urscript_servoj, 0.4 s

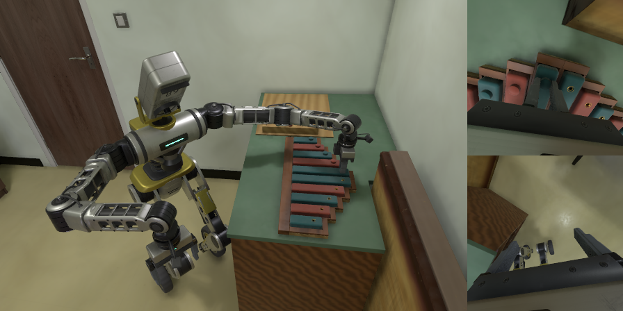R joints 101 42 -91 85 -82 97 -137, 503 -229 899, 0 0 -100, 0 -100 0, 110. L joints 76 59 -59 53 -108 101 36, 494 533 835, 0 0 -100, 70 -71 0, 20. Torso joints 270. Base. Camera 1030 -365 1652, -66 45 -60, 61 79 -7
servoj([1.7642, 0.7392, -1.5858, 1.4769, -1.4386, 1.6987, -2.3960]) # right
rq_move(0) # right
servoj([1.3346, 1.0265, -1.0250, 0.9309, -1.8813, 1.7661, 0.6219]) # left
rq_move(208) # left
set_torso([0.270])
set_base([0.000, 0.000, 0.0000])

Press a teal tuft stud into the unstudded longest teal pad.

servoj([1.7631, 0.7394, -1.5863, 1.4777, -1.4393, 1.6975, -2.3957]) # right
servoj([1.3410, 1.0271, -1.0242, 0.9308, -1.8826, 1.7741, 0.6211]) # left
rq_move(169) # left
set_base([0.000, 0.000, 0.0002])
